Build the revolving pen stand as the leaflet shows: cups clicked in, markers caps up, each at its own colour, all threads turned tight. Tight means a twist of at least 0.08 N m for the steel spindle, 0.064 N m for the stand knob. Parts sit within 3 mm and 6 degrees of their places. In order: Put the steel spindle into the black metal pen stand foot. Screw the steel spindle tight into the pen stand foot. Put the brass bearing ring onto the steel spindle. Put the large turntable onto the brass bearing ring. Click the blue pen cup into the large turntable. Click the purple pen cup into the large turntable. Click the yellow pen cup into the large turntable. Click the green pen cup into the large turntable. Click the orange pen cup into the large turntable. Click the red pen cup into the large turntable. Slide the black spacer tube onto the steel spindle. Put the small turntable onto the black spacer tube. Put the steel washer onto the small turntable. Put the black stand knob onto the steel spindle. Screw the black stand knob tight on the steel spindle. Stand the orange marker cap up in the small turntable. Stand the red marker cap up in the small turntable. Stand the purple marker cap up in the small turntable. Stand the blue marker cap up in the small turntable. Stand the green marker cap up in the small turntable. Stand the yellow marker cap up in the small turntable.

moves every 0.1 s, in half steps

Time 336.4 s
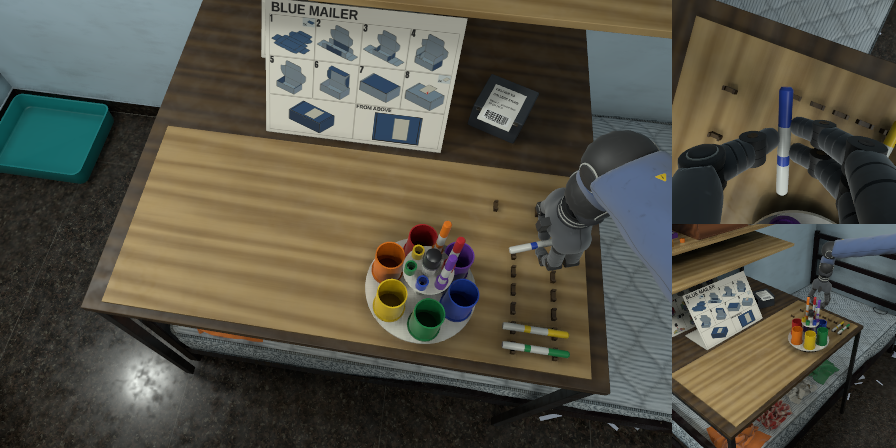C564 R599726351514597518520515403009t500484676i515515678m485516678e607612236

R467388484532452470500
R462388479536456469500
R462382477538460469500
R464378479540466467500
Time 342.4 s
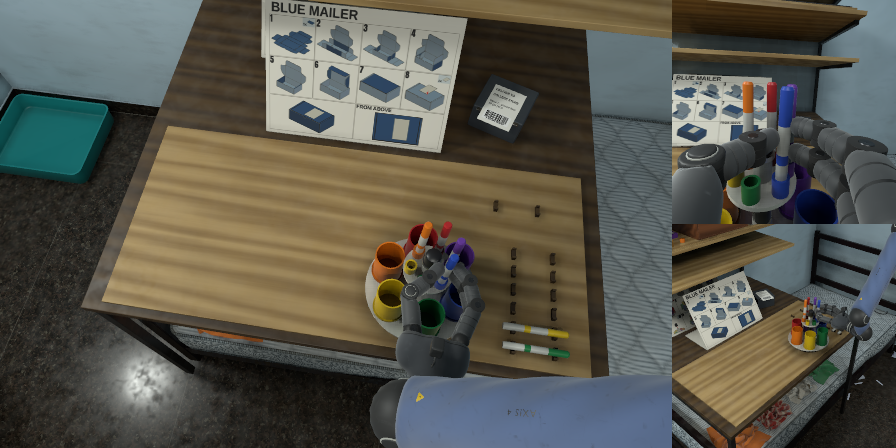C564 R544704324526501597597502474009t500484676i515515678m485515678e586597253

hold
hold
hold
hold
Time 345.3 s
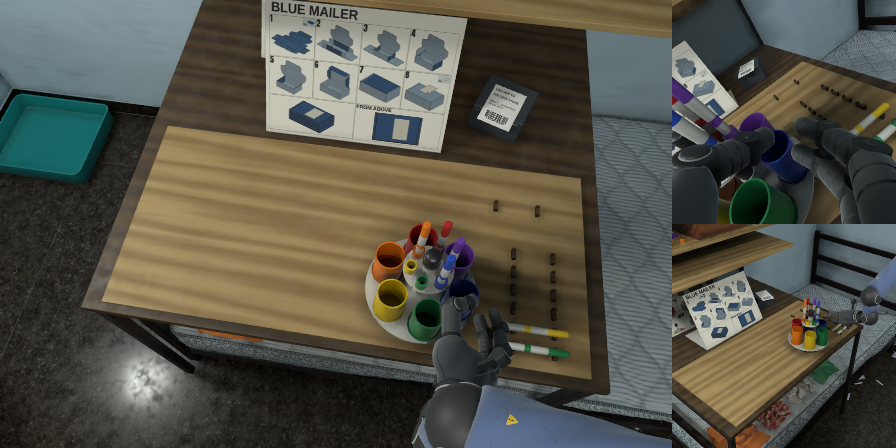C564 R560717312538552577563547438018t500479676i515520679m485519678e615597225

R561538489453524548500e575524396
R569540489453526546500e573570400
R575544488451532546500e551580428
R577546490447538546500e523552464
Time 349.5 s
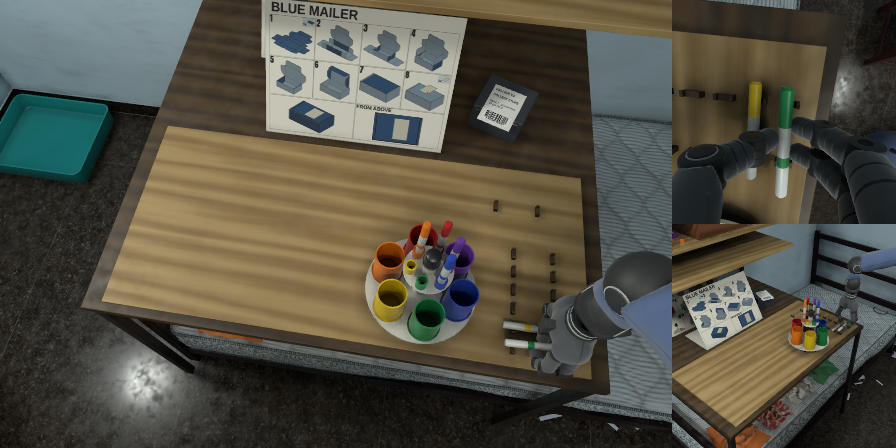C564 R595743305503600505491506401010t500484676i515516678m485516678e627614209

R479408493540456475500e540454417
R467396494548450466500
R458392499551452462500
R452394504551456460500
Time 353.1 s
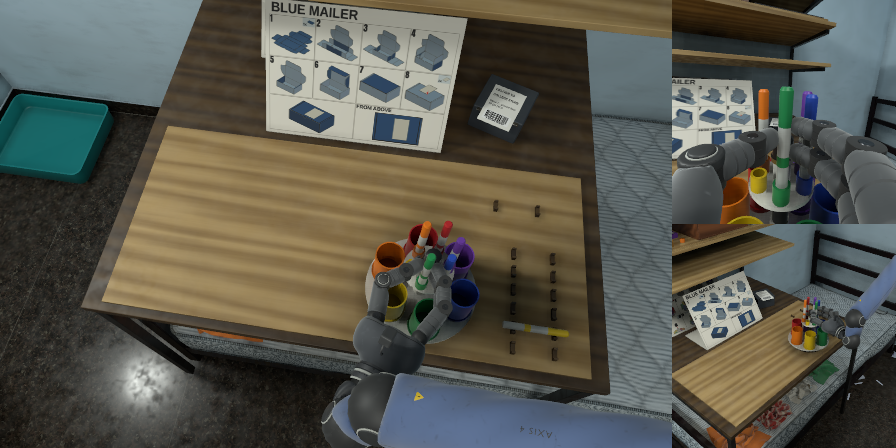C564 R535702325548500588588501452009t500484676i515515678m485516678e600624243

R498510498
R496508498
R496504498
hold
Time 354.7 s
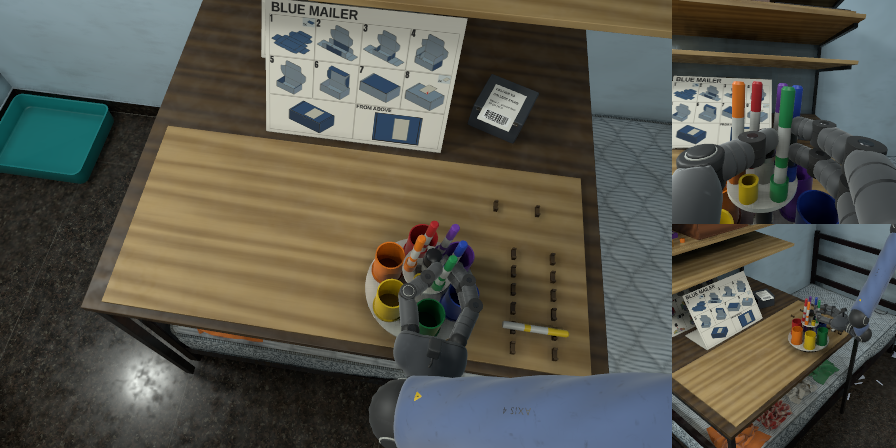C564 R544704325526499597597502474009t500483676i515516678m485515677e584597255

R502498504e502506502
Re500508500
hold
hold
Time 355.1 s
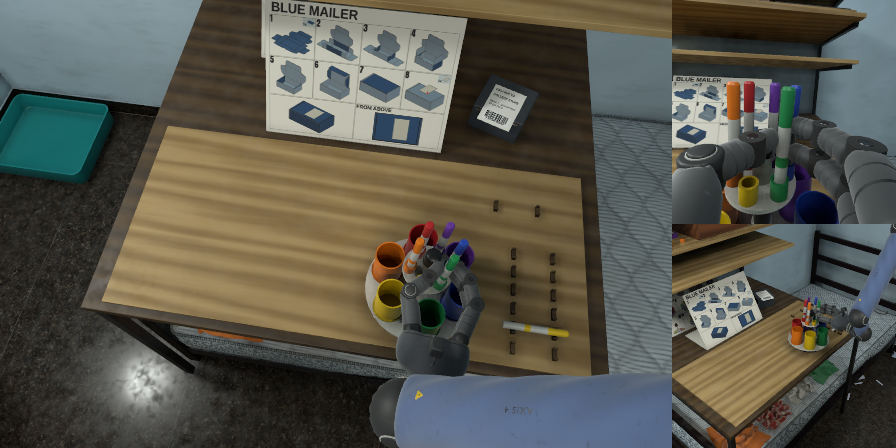C564 R544704325526500597597502474009t500484676i515516678m485515678e585598254

hold
hold
hold
R498496498500500500500
hold
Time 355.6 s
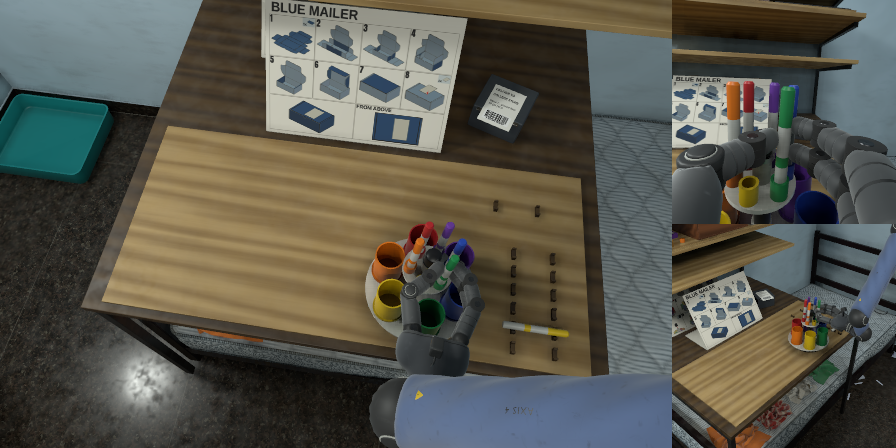C564 R545704325526500597597502474009t500484676i515516678m485515678e585598254

hold
R496498498
hold
Rt500504499i500496499m500497499
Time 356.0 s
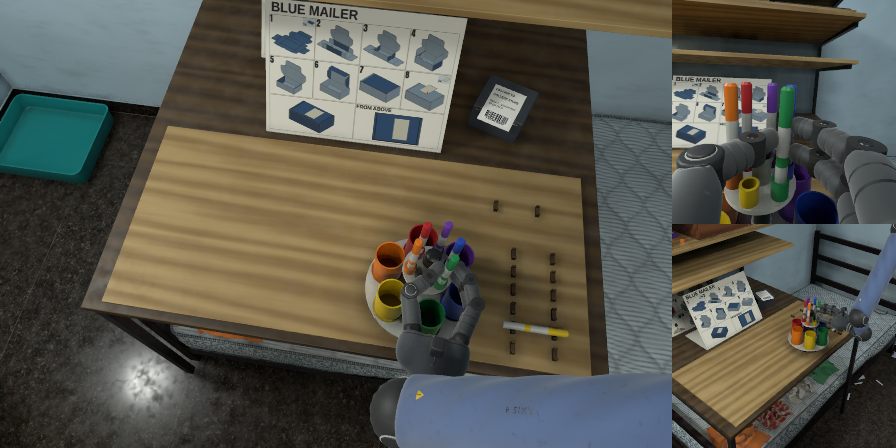C564 R545704325526500597597502474009t500484676i515516678m485515678e585598254

R496498500t500501500i500499500m500499500
Rt500499500i500501500m500501500
Rt500497500i500502500m500502500
Rt500496500i500502499m500502499
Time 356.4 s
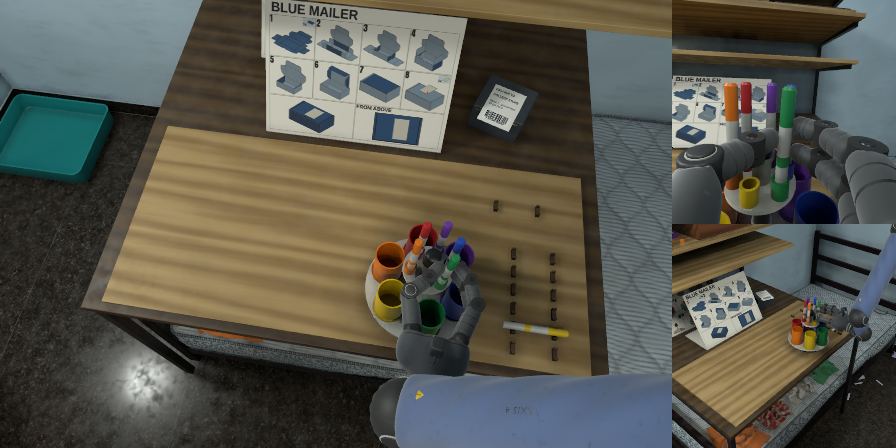C564 R545704325526500597597502474012t500483676i515518679m485517678e585598254

R496498500
R496498500m500501500
Rt500496501
R495500488t500495501e508516495
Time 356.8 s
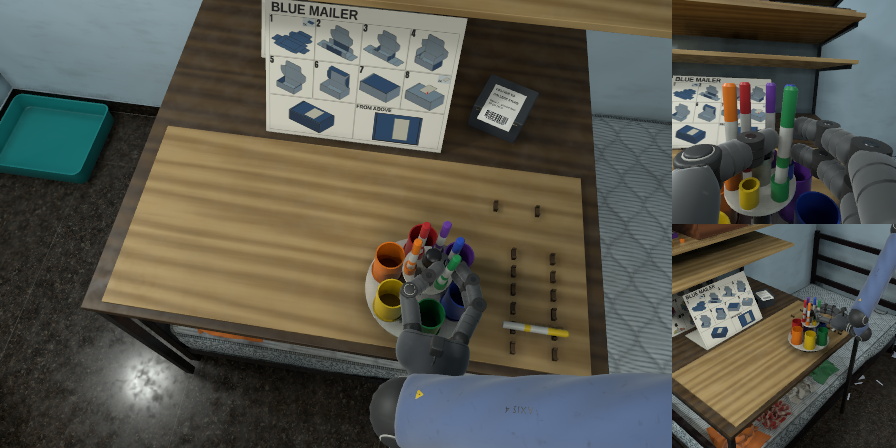C564 R545704325526500597597502474014t500483675i515519678m485519678e585598254

R494502468498502504500t500494502e542538475
R503508456493508521500t500497501i500501500e561538457
R521514462485520547500t500500501e570514443
R534522475479528564500t500501500e570488437
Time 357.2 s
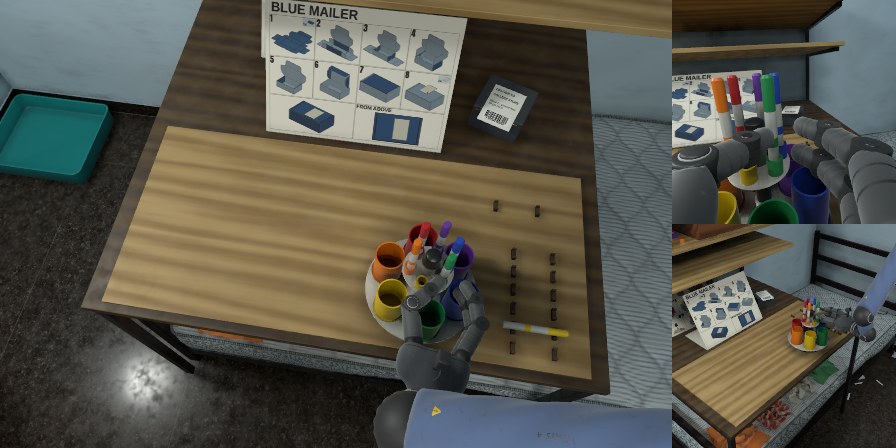C564 R547707318533511594592517465019t500478677i515520678m485519678e600606243

R547530486473532570500
R556536492467530567500m500501500e544426443
R560540496460528559500e530410448
R554534502458524551500e534428441
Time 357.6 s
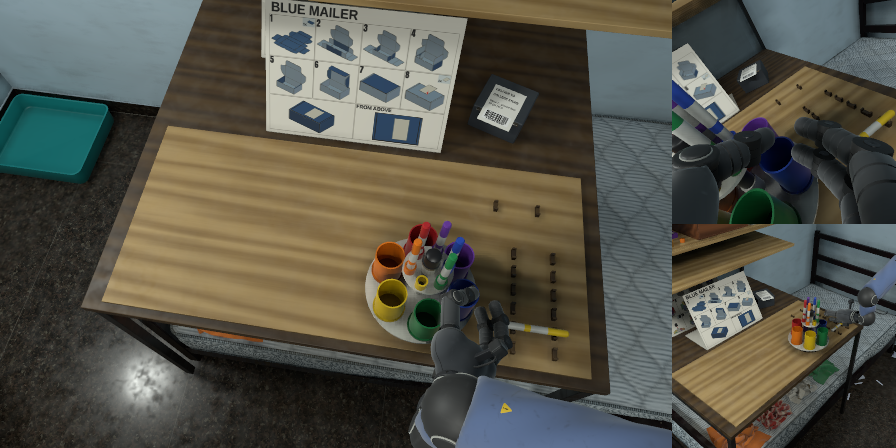C564 R561717316540549577564545438019t500479677i515520678m485519678e613598228

R562536503453526548500i500499500e566506411
R574540501451528548500e575566404
R584544500449532548500e557584426
R584546500447536548500e526564468
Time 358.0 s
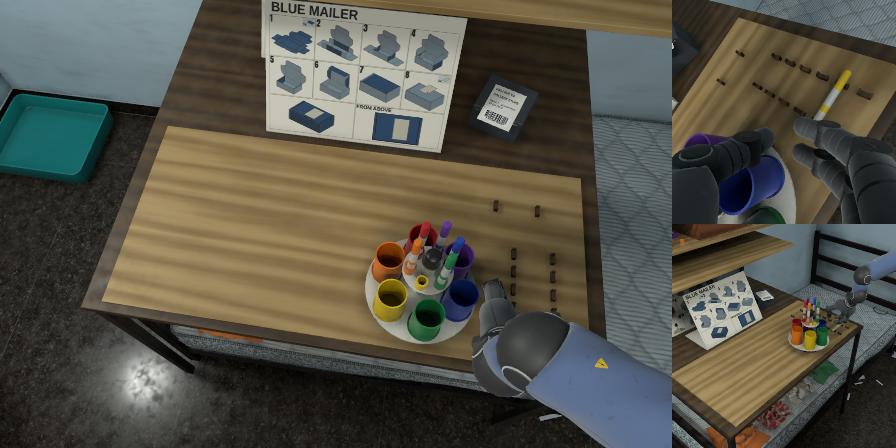C564 R576727316529584546532536413018t500479677i515519678m485520678e625606212

R576544502449542546500
R569540505451546544500
R560536500461542537500
R552530498474534528500
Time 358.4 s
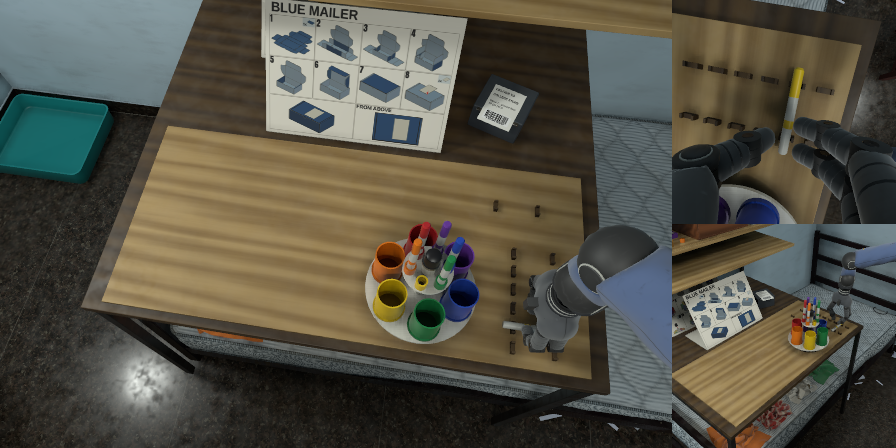C564 R592738315507600507493507400018t500479677i515519678m485520678e623613215

R534520495485520515500e488508521
R512504497
hold
hold
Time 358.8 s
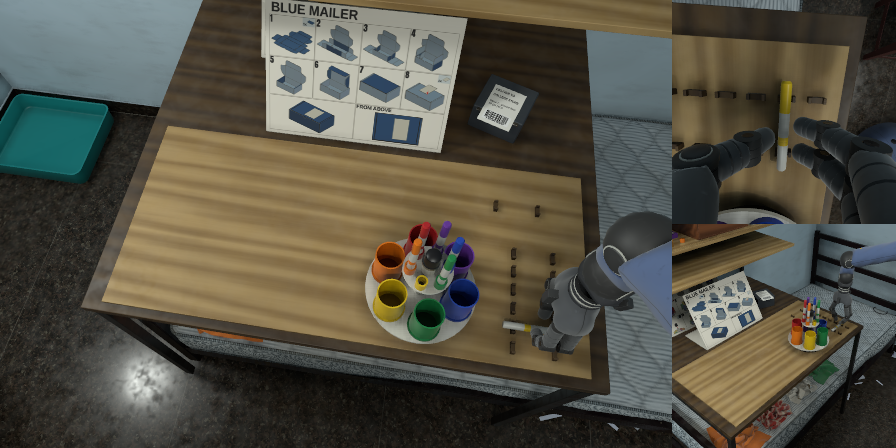C564 R596740315500600500484500401018t500479677i515519678m485520678e622613217

R500500500
R504510500
R506520498
R504524498
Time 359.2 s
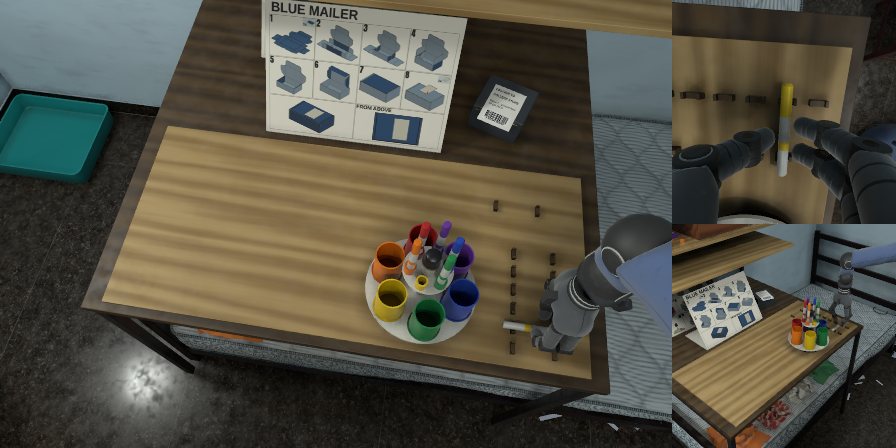C564 R597743315500600500484500401018t500479677i515519678m485520678e622615218

R500522498
R496518498
R496518498
R498514498
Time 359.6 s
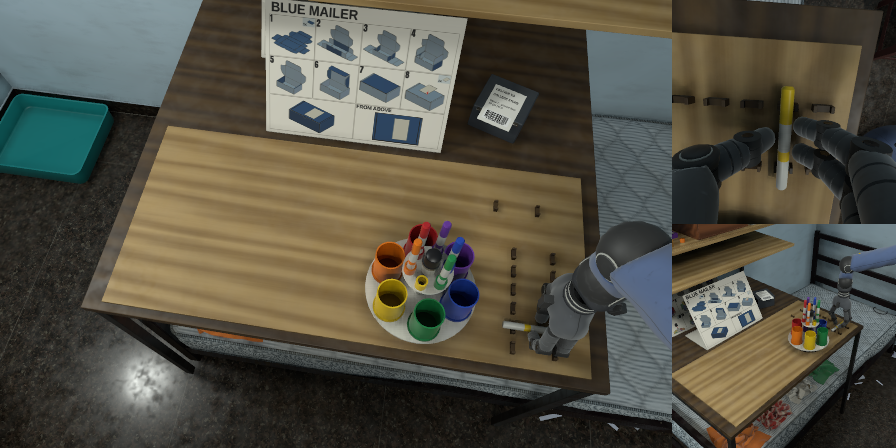C564 R597748315500600500484500401018t500479677i515519678m485520678e621617219

R498510498
hold
hold
hold
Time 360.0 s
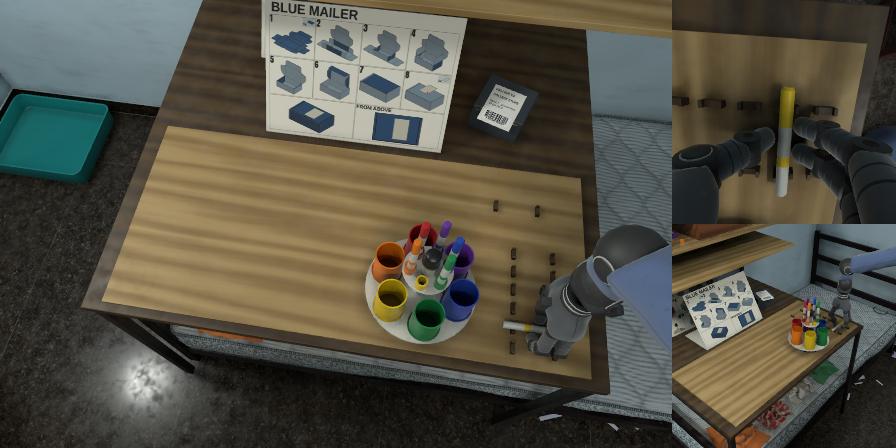C564 R597750315500600500484500401018t500479677i515519678m485520678e621618219

hold
Rt500504500i500496500m500496500
Rt500505500i500495500
Rt500505500i500495500m500496500
Rt500505500i500499500m500495500
Rt500502499i500498499m500499500
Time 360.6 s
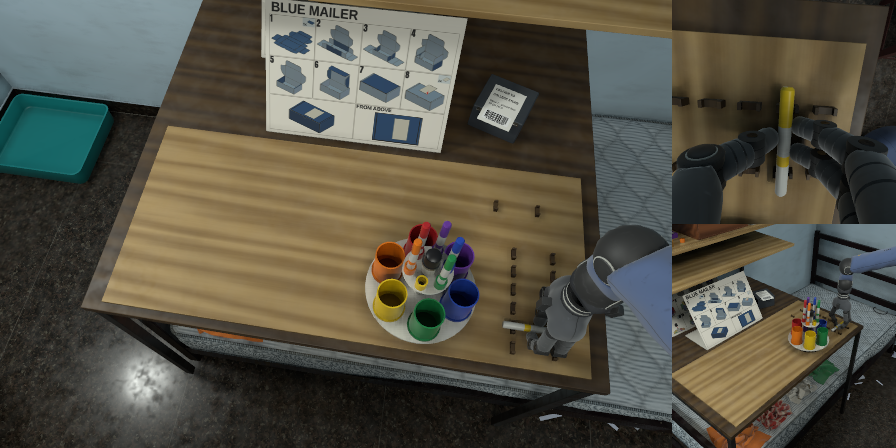C564 R597750315500600500484500401011t500483677i515517679m485517678e621618219

Rt500504498i500495498m500497499
Rt500507496i500492497m500495497
hold
Rt500507497m500494497
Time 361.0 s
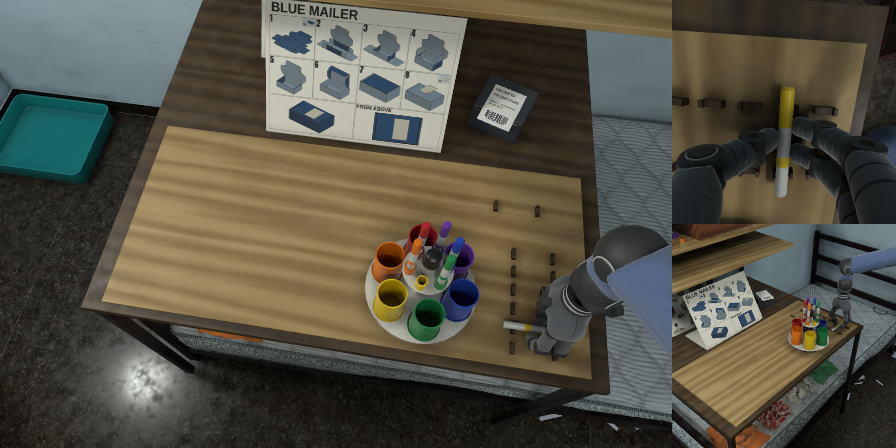C564 R597750315500600500484500401010t500484676i515516678m485516678e621618219

hold
Rm500494499
hold
R498492498
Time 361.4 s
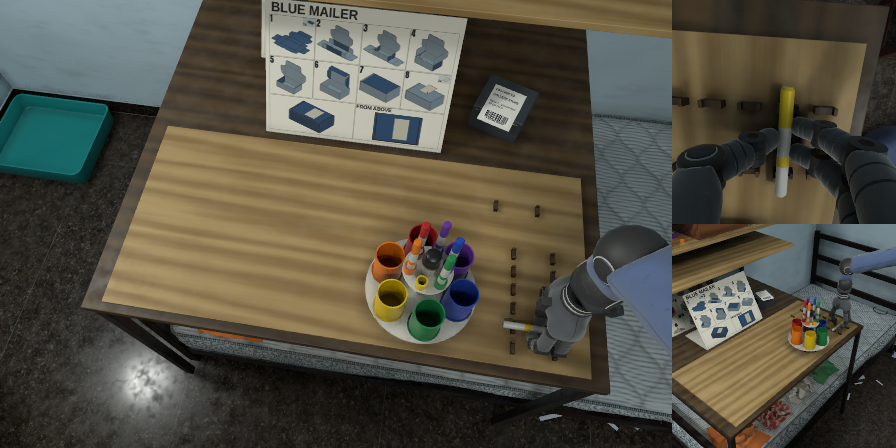C564 R597750315500600500484500401010t500484676i515516678m485516678e621618219

R498472498502496498500
R496446498508490495500
R488420497521474484500e529456454
R481402493536458473500e541444427
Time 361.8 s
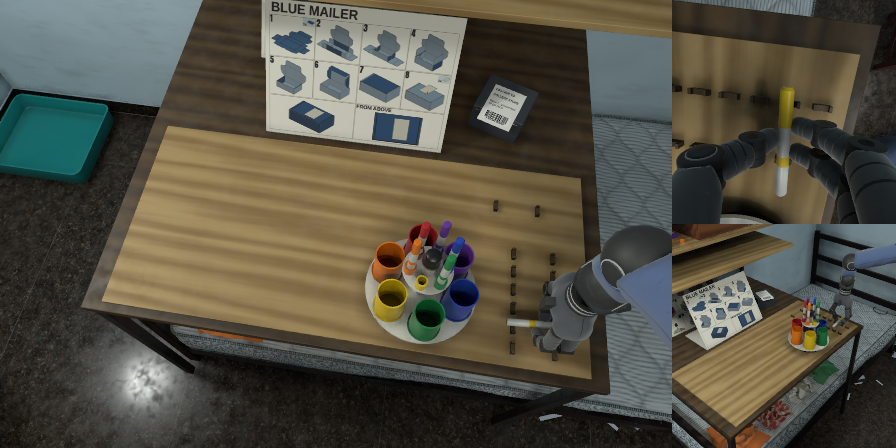C564 R597740315506600508495508400010t500484676i515516678m485516678e625612213

R471388492544450469500
R463384491546452465500
R460384495547458462500
R458386497547464462500
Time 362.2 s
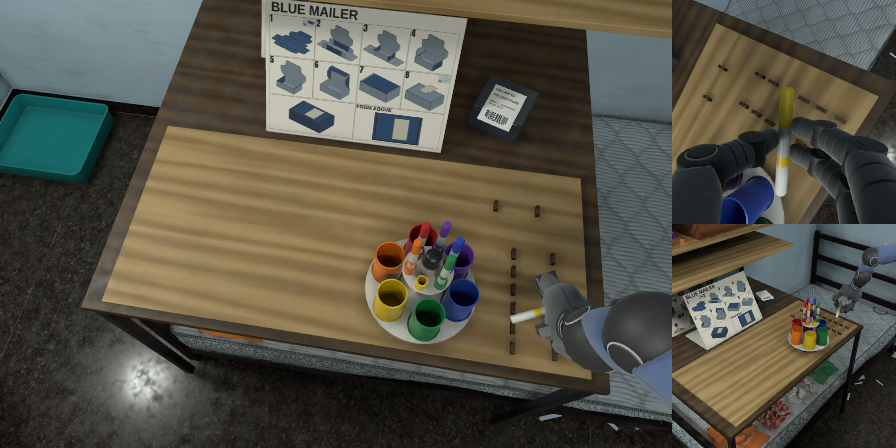C564 R590715315521586546535537414009t500484676i515516678m485516678e634603194

R458388497545470461500e523492436
R456386499543476461500e517492453
R448390500541480459500e510498473
R440398500539484457500e501502490
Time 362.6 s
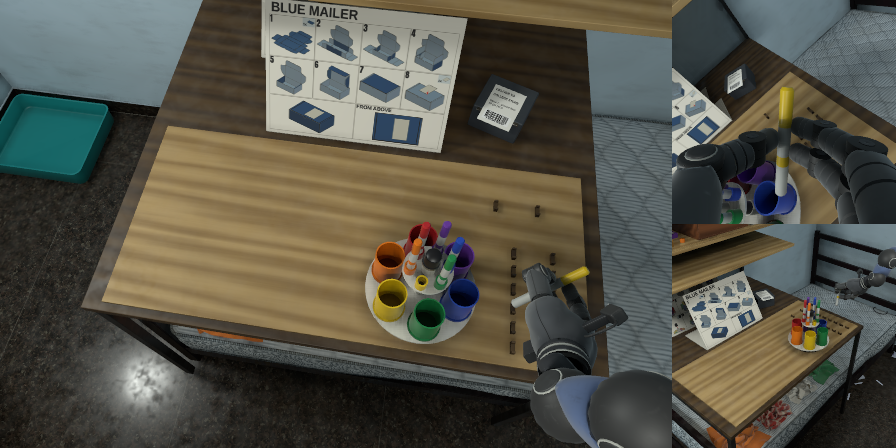C564 R581689315531559575563546437009t500484676i515516678m485516678e637600185

R426426501531486460500e492504521
R414454504523488462500e482502549
R414476504518490467500e472490560
R422496504514492473500e463458573
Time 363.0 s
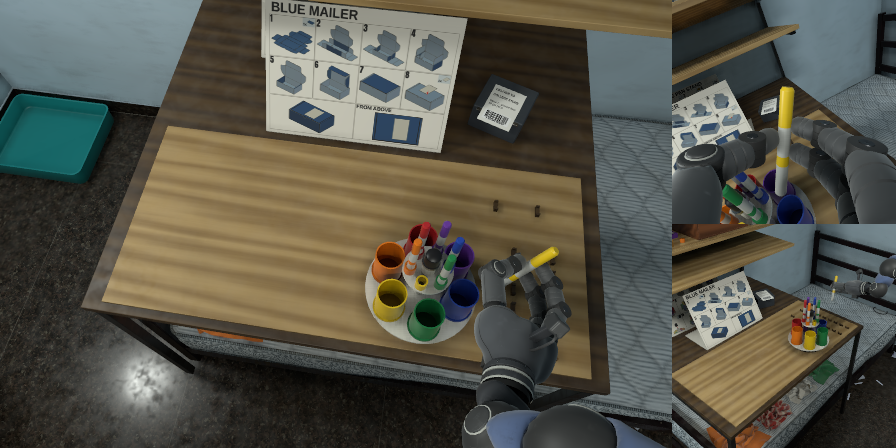C564 R565677316536534587580536452009t500484676i515516678m485516678e633599195

R430506501510494475500e445430596
R434506501508496477500e428426612
R426512503508496475500e423458620
R418532506510498469500e423520626
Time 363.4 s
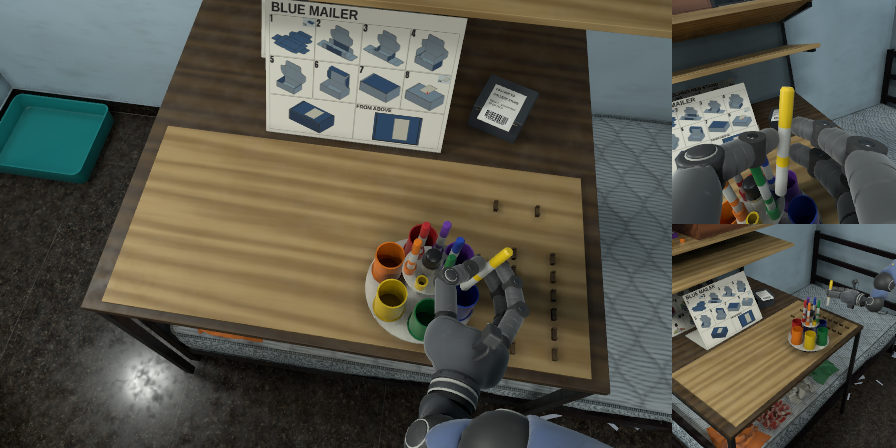C564 R551680316538521590587523458009t500484676i515516678m485516678e621591215

R416548508509500465500e419560624
R423556514511504463500e413580619
R435558519513508465500t500507498m500493497e412586607
R462548527510506477500e431556575
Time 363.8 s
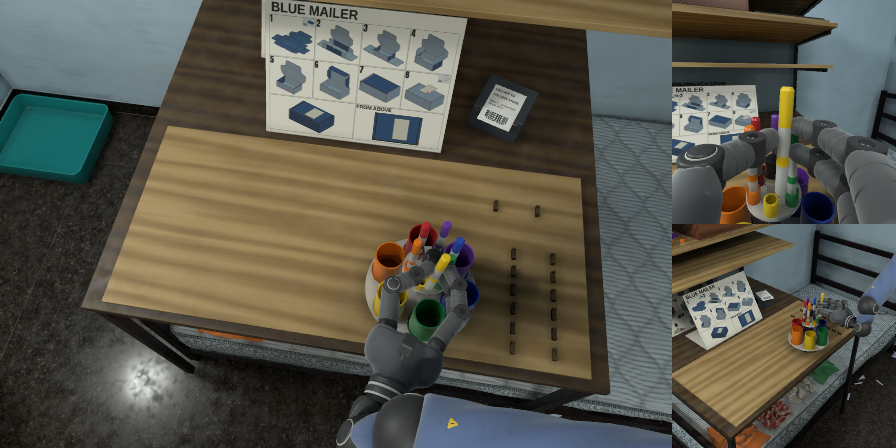C564 R536691320544503590590503456010t500484676i515516678m485516678e603607240

R488530533e459518537
R499512520e483496517
hold
R500498500
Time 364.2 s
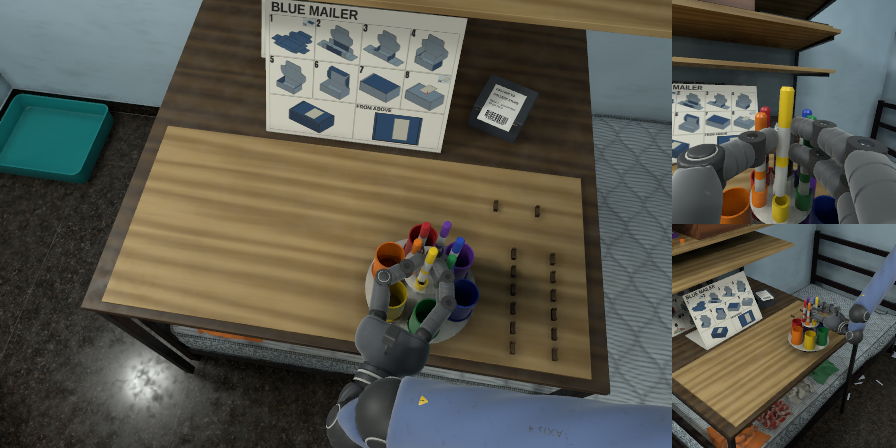C564 R534695324544500590590501456010t500483677i515515678m485515678e598610246

hold
R498498500500500498500
R498502498
R498506496500500498500
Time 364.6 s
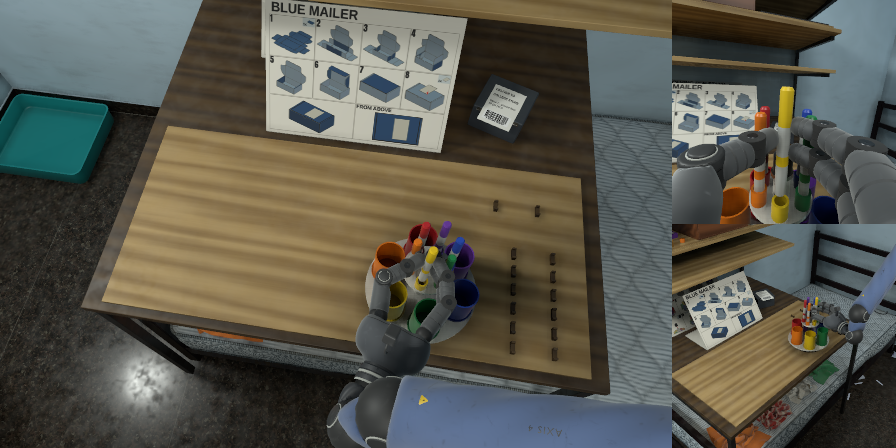C564 R535696325544500590590500456010t500483677i515515678m485515678e597610246

R498508496
R498508498
R498508500
R498508498
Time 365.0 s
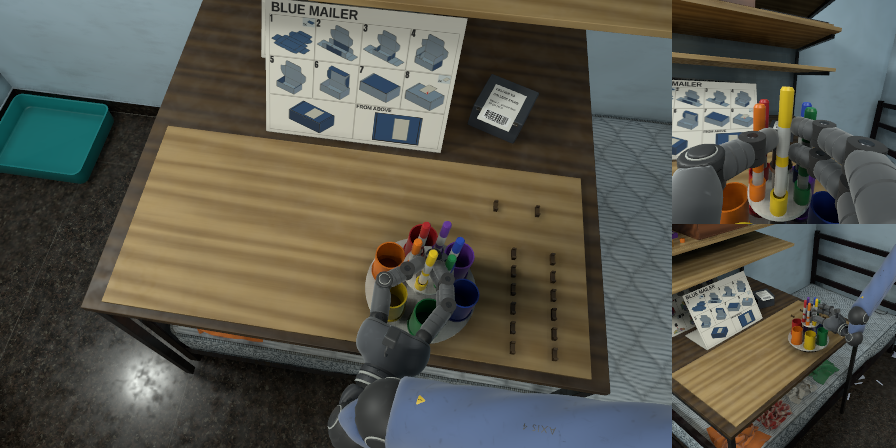C564 R535698324544499590590499456010t500483677i515515678m485515678e596611247

R496508498
R496508498
R496508498e498514500
R498508498e502518500
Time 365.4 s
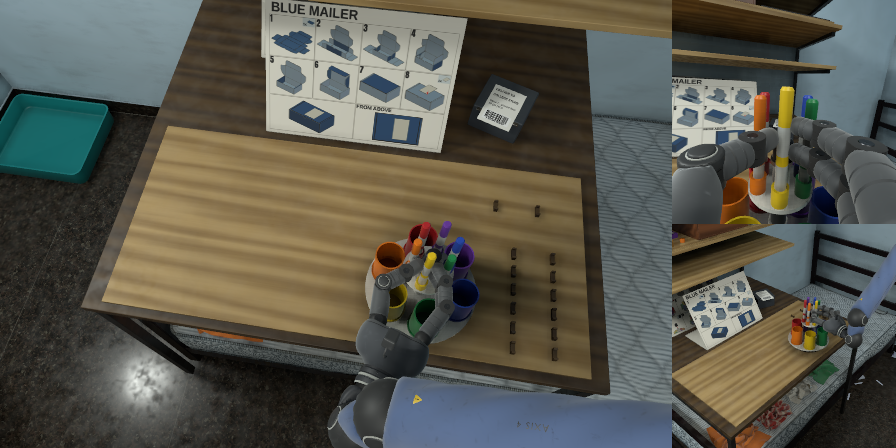C564 R535701324544499590590499456010t500483677i515515678m485515678e596613247

R498508498e502518500
R498508498e498512502
R498510498e496506504
R496506498e494502506
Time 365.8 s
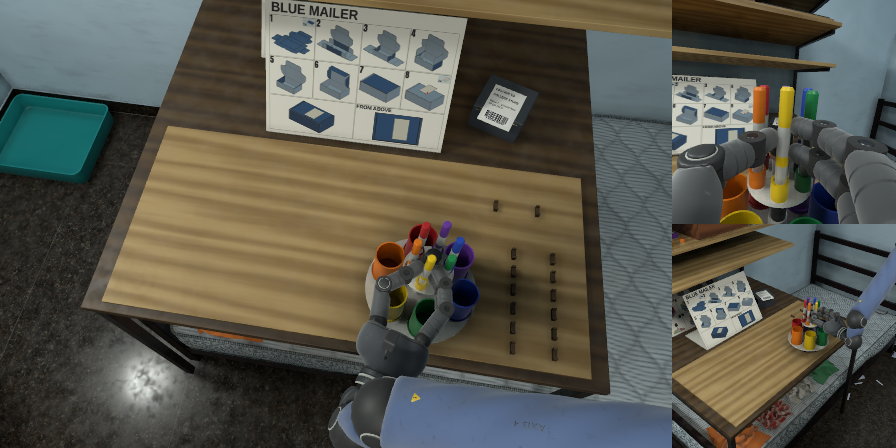C564 R535703324544499590590499456010t500483677i515515678m485515678e596616247

R496502498e498502504
hold
hold
hold
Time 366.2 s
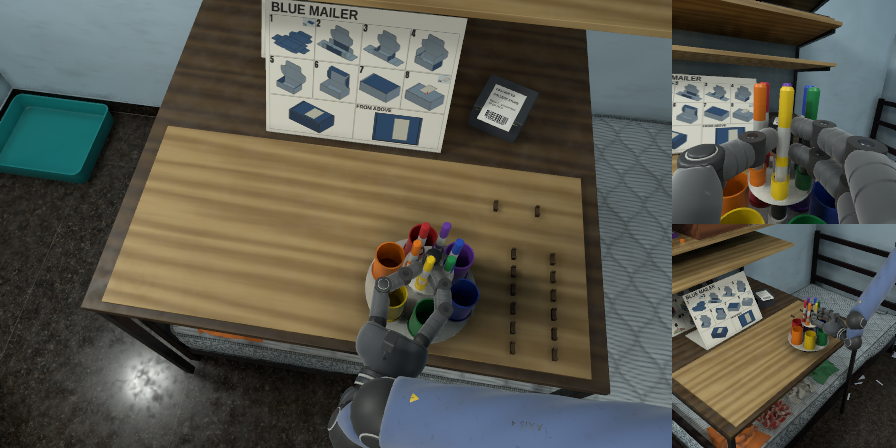C564 R535704324544499590590499456010t500483677i515515678m485515678e595617248

hold
hold
hold
hold
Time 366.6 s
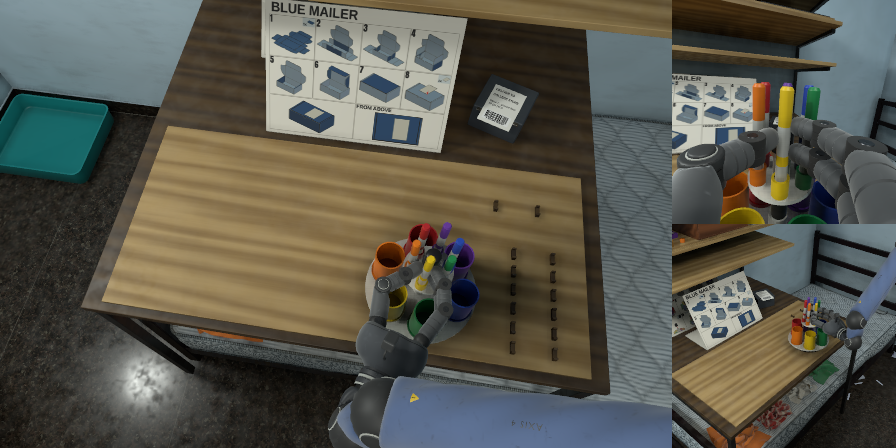C564 R535704324544499590590499456010t500483677i515515678m485515678e595617248

Rt500507497i500495498m500495498
Rt500503499i500498499m500498499
Rt500499500i500501500m500501500
Rt500498500i500502500m500502500
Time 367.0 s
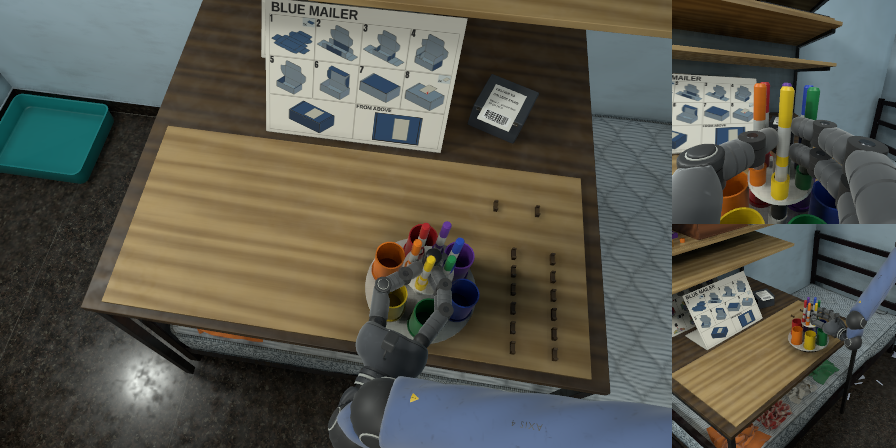C564 R535704324544499590590499456011t500483677i515516678m485516678e595617248

Rt500497500i500503500m500503500
hold
Rt500498500i500502500
hold
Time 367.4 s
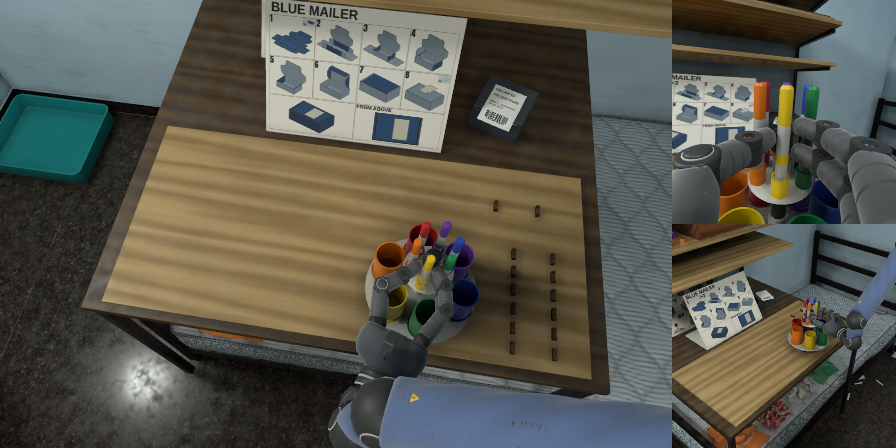C564 R535704324544499590590499456017t500480677i515519678m485519678e595617248

hold
R493496488
R486496477
R484496469
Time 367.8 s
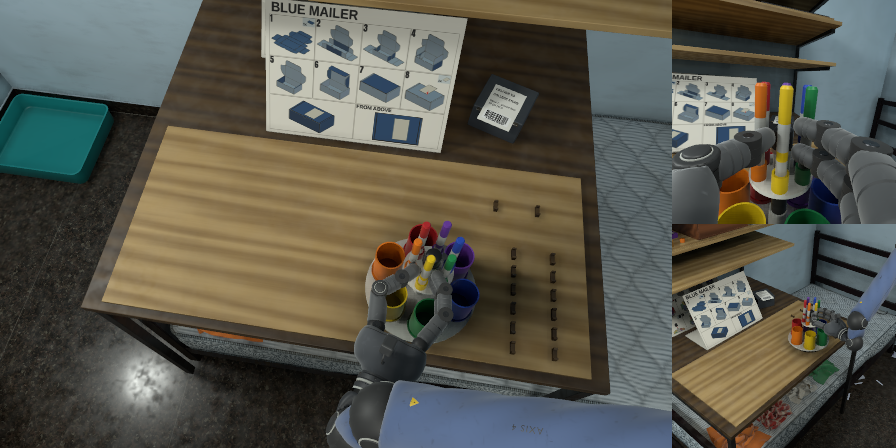C564 R534704322544500590590499456018t500479677i515519678m485519678e596618247

R481492465
R479482463
R479474461502500498500
R482468467e509498491
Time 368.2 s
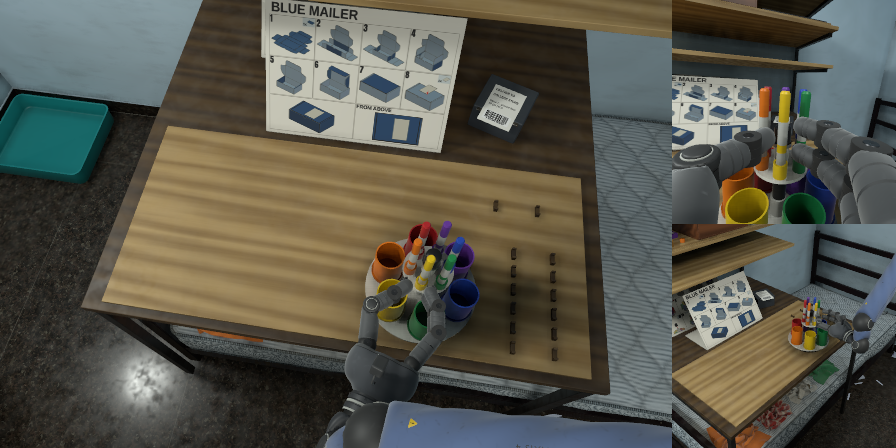C564 R530701314544500590590499456018t500479677i515519678m485519678e599622244

R484466477e508490493
R491476487
hold
hold
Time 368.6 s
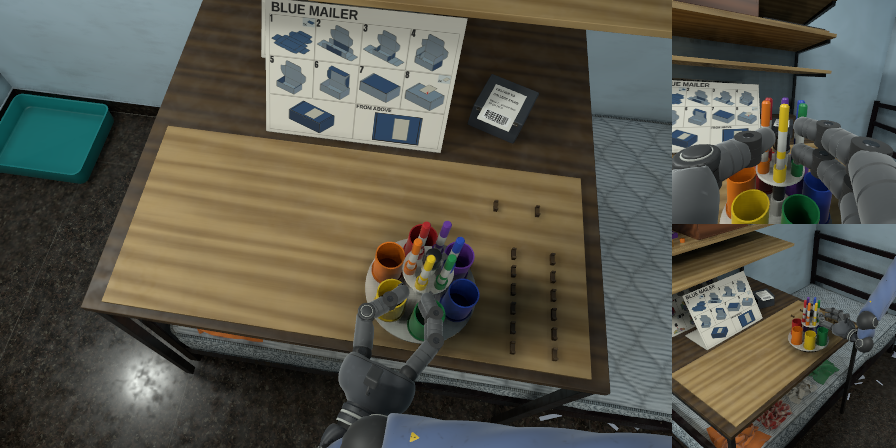C564 R528696311544499590590499456018t500479677i515519678m485519678e600621243

hold
hold
hold
hold
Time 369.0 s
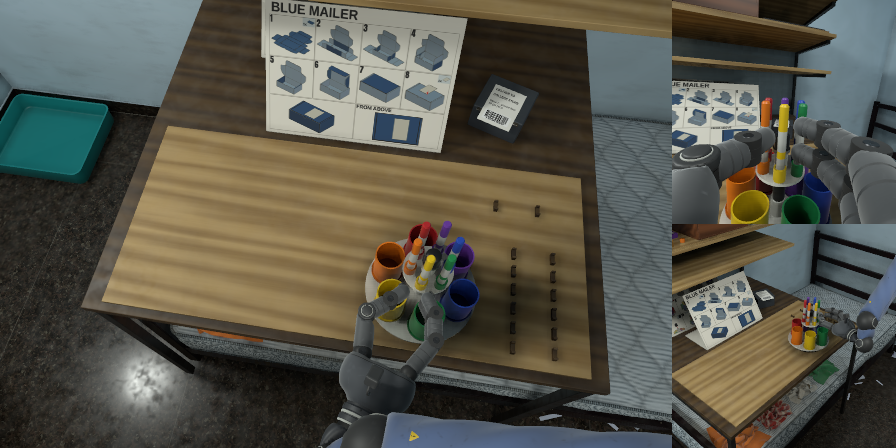C564 R528696311544499590590499456018t500479677i515519678m485519678e600621243

hold
hold
hold
hold
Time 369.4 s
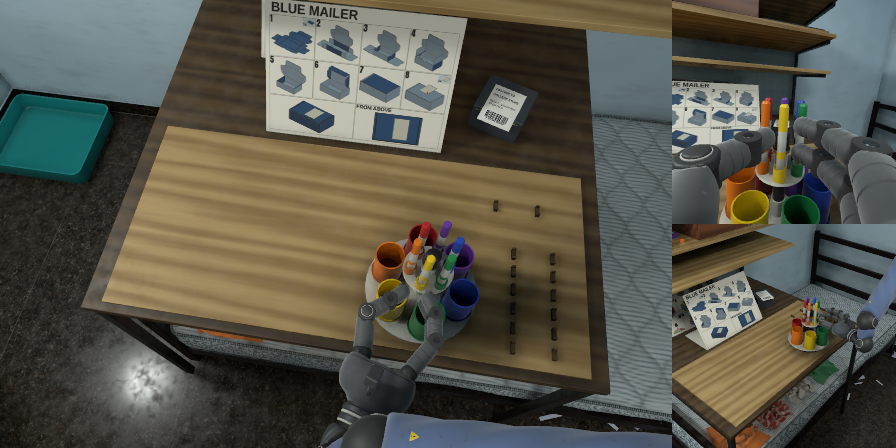C564 R528696311544499590590499456018t500479677i515519678m485519678e600621243

done
